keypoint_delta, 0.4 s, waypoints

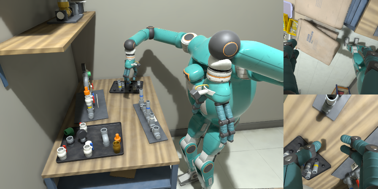R -85 559 1203, -1 100 -4, -62 -4 -78, 38, tips 0 -28 146, 12 27 147, -12 27 146. L 195 367 471, 0 100 0, -37 0 93, 126, tips 0 75 145, 12 -74 147, -12 -74 147. Base. Camera 745, -1 49 87, 100 3 0

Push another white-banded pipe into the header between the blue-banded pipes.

R435508644497499500503501507t500500500i500500500m500501500 L500501500500499500500499500 B500500500
